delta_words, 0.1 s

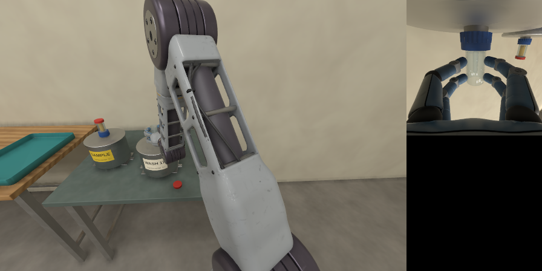R -243 369 654, -51 13 85, -85 3 -52, 30, tips 18 -20 146, 18 26 146, -18 25 146, -18 -22 146. Base. Head -42 31. Camera 613, 0 52 86, 100 0 0

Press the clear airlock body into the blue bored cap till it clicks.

R up 2 away 1 tipaway 0 open 1t500499500i500501500m500501500r500499500 E501500
